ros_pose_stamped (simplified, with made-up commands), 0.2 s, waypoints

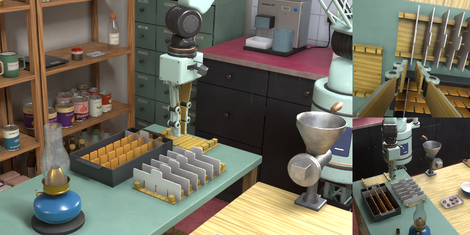R 690 -306 125, 0 -1 -100, 100 2 0, 20. Camera 1943 627 747, -75 -56 -35, -61 79 3
pose: {position: {x: 0.6902, y: -0.3062, z: 0.1250}, orientation: {x: 0.701, y: 0.713, z: -0.004, w: 0.005}}
gripper: {position: 0.0203}

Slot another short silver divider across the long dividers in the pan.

pose: {position: {x: 0.6899, y: -0.2637, z: 0.1221}, orientation: {x: 0.700, y: 0.714, z: 0.000, w: -0.001}}
